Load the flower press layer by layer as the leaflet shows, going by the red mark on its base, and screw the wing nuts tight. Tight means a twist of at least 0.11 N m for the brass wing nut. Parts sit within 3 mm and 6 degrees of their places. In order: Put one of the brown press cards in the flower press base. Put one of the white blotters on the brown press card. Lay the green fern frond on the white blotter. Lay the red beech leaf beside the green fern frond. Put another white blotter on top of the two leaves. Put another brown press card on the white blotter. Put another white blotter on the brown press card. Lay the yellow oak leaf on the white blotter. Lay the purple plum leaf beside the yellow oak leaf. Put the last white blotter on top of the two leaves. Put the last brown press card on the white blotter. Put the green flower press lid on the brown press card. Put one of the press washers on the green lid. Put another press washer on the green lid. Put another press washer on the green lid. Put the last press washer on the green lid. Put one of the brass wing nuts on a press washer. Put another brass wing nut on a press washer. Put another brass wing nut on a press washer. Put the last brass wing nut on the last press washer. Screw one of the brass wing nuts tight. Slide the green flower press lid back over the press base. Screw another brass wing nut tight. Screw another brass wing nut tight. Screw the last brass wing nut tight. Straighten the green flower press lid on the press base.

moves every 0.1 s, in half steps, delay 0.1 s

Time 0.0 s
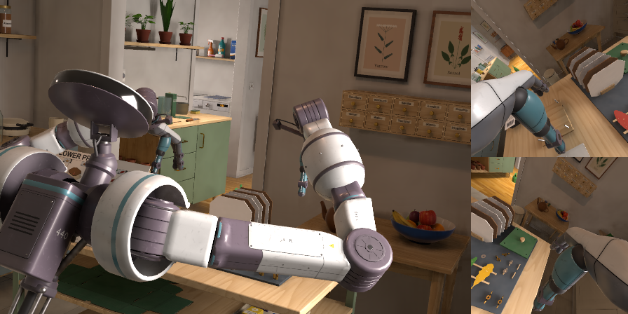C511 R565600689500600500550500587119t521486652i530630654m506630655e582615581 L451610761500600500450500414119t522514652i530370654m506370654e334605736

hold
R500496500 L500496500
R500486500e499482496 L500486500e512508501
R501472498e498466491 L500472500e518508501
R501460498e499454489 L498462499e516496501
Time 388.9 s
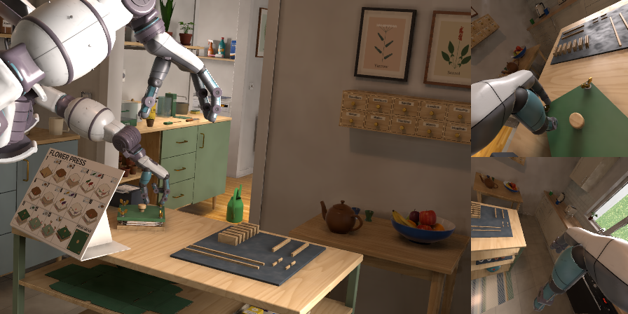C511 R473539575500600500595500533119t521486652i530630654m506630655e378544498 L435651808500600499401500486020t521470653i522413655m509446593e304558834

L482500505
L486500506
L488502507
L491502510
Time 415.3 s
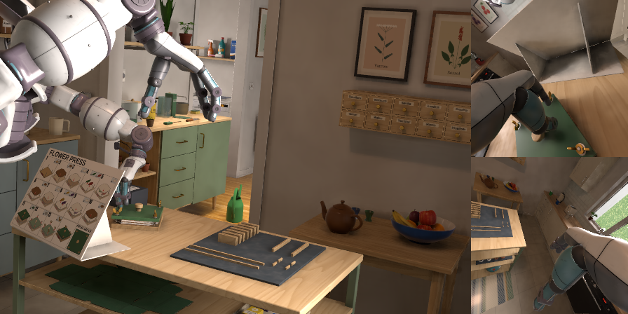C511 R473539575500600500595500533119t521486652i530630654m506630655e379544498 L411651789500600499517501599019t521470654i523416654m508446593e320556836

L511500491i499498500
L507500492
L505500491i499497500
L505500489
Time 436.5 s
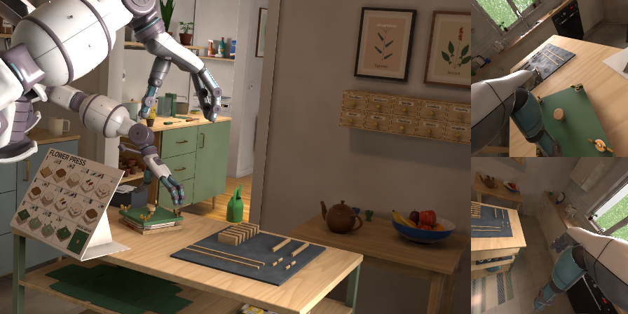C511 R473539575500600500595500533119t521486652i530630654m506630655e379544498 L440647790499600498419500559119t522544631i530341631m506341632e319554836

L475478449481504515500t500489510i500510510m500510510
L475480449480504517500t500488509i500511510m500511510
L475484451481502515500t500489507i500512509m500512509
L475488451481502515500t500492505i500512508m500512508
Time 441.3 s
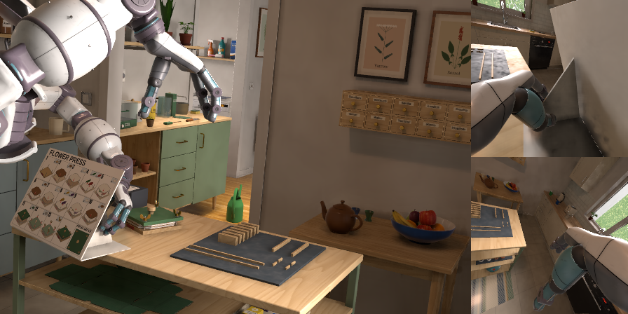C511 R473539575500600500595500533119t521486652i530630654m506630655e379544498 L404654726455573448424500565014t522460653i530426655m506425655e334563836

Lt500496500i500506500m500506500
Lt500496500i500506500m500506500
Lt500496500i500506500m500505500
Lt500496500i500505499m500506499
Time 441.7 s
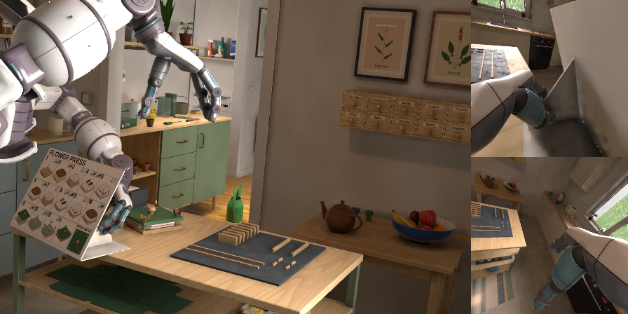C511 R473539575500600500595500533119t521486652i530630654m506630655e379544498 L404654726455573448424500565003t522455653i530433655m506431655e334563836

Lt500496500i500502499
Lt499500500i500502499m500501500
Lt500494498i500506498m500501499
Lt501488496i499510497m500503498
Lt502484494i499512496m500505497
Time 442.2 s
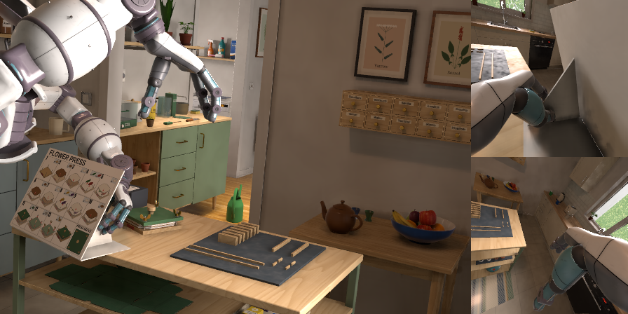C511 R473539575500600500595500533119t521486652i530630654m506630655e379544498 L404654726455573448424500565000t521453653i530435655m506433654e334563836

hold
Lt502484495i500512496
L503500505t502485495
L508500509500498500500
L511500514500496500500
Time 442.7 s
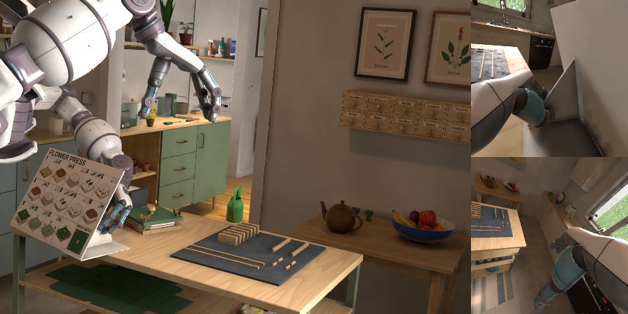C511 R473539575500600500595500533119t521486652i530630654m506630655e379544498 L404654727455572447424500565000t522453653i530436655m505434654e333563836

L512500516500496500500
L513500519500494500500
L517500520500494500500
L517500520500494500500
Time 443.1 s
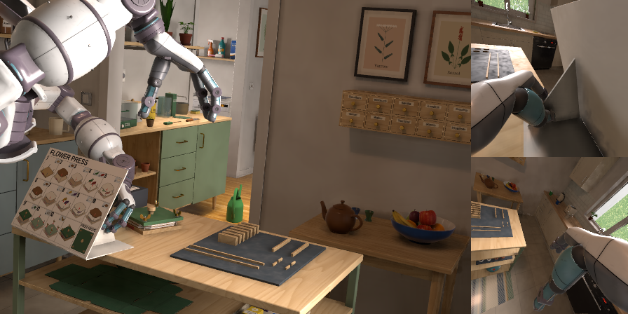C511 R473539575501600500595500533119t521486652i530630654m506630655e379544498 L407654730457572446421500562000t522453653i530436655m505434654e331563836

L517500522501494498500
L515500521501492498500
L515500521500492500500
L515500519500494500500
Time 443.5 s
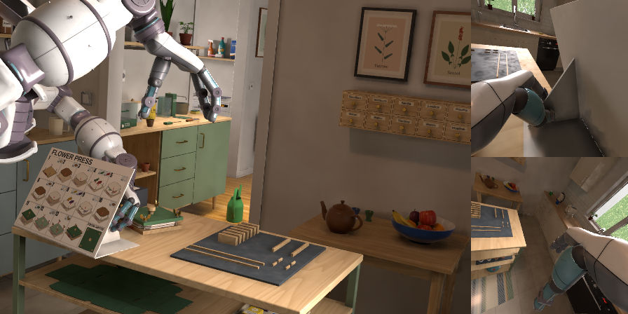C511 R473539575500600500595500533119t521486652i530630654m506630655e379544498 L411654735461573443418501557000t522453653i530436655m505434654e329563836

L515500519500494500500
L515500521500494500500
L515500521500494500500
L515500521500494500500
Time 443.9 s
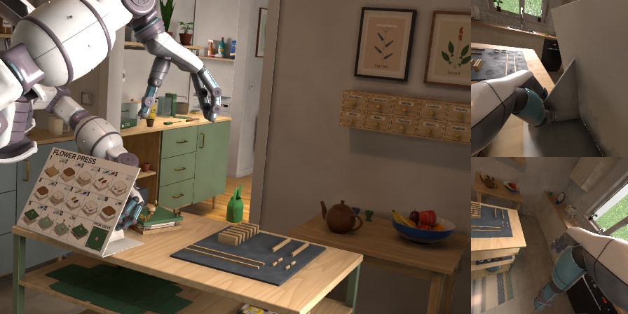C511 R473539575500600500595500533119t521486652i530630654m506630655e379544498 L414654740464572441415501553000t522453653i530436655m505434654e327563836

L513498519500494500500
L509498511
hold
L502500501
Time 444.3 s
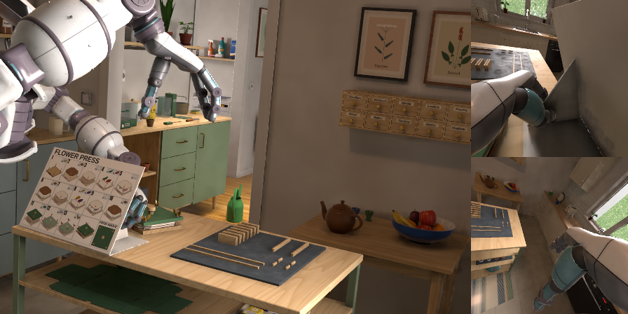C511 R473539575501600500595500533119t521486652i530630654m506630655e379544498 L416654742465572440414500551000t522453653i530436655m505434654e327563836

hold
Lt501484494i499511495m501503499
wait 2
Lt501492497i499506498m500501499
Lt500500501i500500501m499500500
Lt500501500m499499500
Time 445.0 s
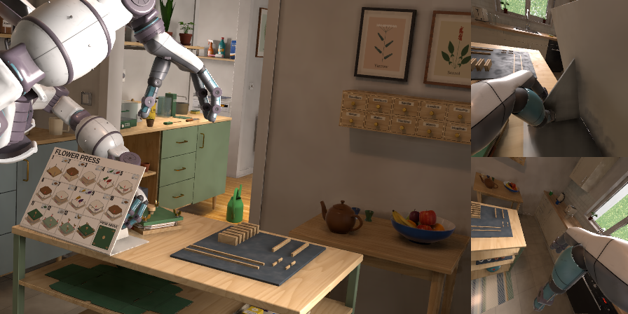C511 R473539575500600500595500533119t521486652i530630654m506630655e379544498 L416654742465572440414501551000t521455653i530434656m506434654e327563836

Li500499500
Lt500500499i500499499m500499499
Lt500501500i500497500m500498500
Lt500504500i501492500m500494500
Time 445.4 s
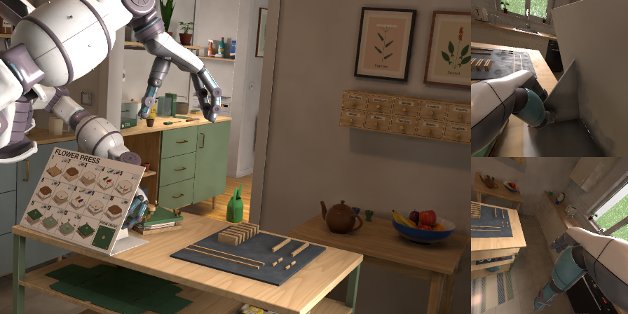C511 R473539575500600500595500533119t521486652i530630654m506630655e379544498 L417654742465572440414501551003t521457653i530436655m505432653e327563836

Lt500508500i500489497m500491501
Lt500512500i500481497m500488501
Lt500512500i499483500m500488501
Lt500511500i500486501m500488500
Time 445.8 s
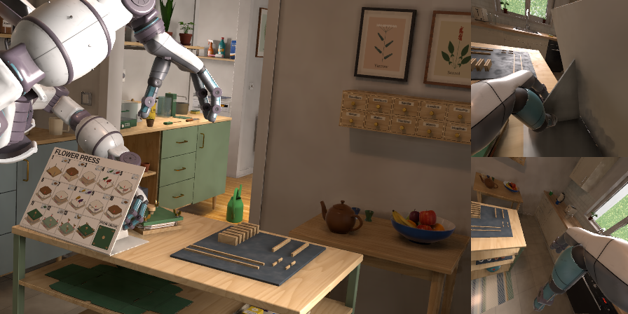C511 R473539575500600500595500533119t521486652i530630654m506630655e379544498 L416654742465572440414501551028t521467653i530419653m505420654e327563836

Lt500510500i500490501m501488500
Lt500511500i500490500m501488500
Lt500512500i500489500m500488500
Lt500512500i500489500m500489500
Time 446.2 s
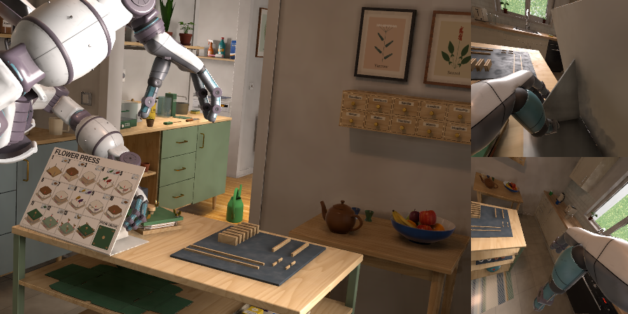C511 R473539575500600500595500533119t521486652i530630654m506630655e379544498 L416654742465572440414501551054t521480653i530406654m506406654e327563836

Lt500512500i500489500m500489500
Lt500511500i500489500m500490500
Lt500506500i500493500m500493500
hold
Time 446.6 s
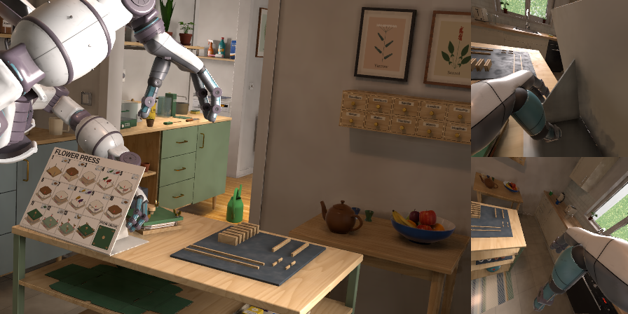C511 R473539575500600500595500533119t521486652i530630654m506630655e379544498 L416654742465572440414501551080t521493653i530392654m506392654e327563836

Lt500499500
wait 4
L504490507e500490500
L512474522
L520460533
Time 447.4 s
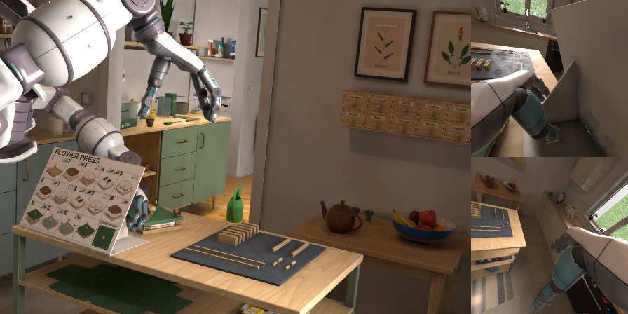C511 R473539575501600500595500533119t521486652i530630654m506630655e378544498 L418651745466572440414501551079t521492653i530392654m506392654e326562836

L519458535
L521456535
L521456535
L521448533502500499500
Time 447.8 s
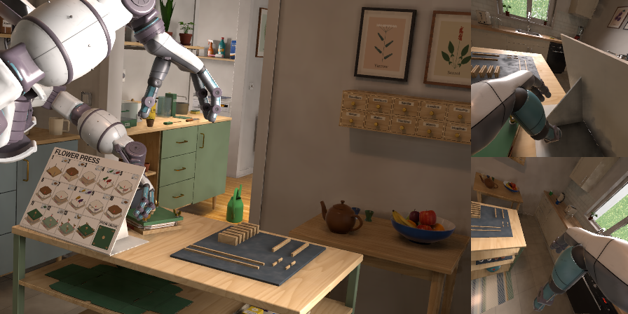C511 R473539575500600500595500533119t521486652i530630654m506630655e378544498 L421643751465572440414501551079t521492653i530392654m506392654e324559836

L523438534507500496500
L521430533510500495500e481476501
L518422532514500494500e479474500
L518416530517500491500e475478499
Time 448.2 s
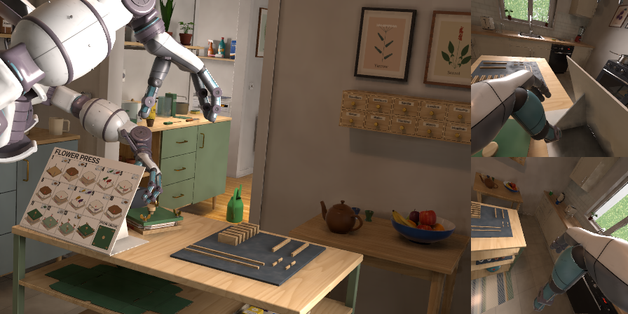C511 R473539575500600500595500533119t521486652i530630654m506630655e379544498 L427627760469578446414500551079t521492653i530392654m506392654e319555836

L518414530515500490500e480480498
L518414530515500490500
L518418530517500492500
L514436523512502493500
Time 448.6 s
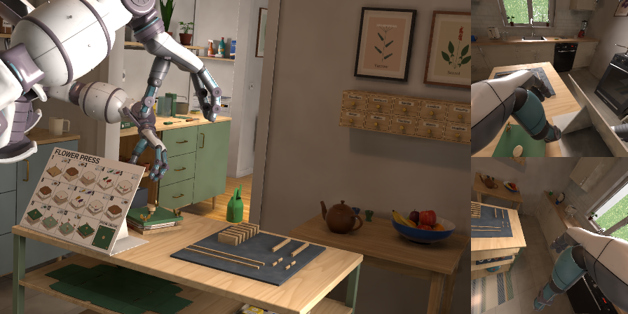C511 R472539575500600500595500533119t521486652i530630654m506630655e379544498 L431609767475586456414500550079t521492653i530392654m506392654e315551836

L507470510
hold
L500500500500500500500
hold
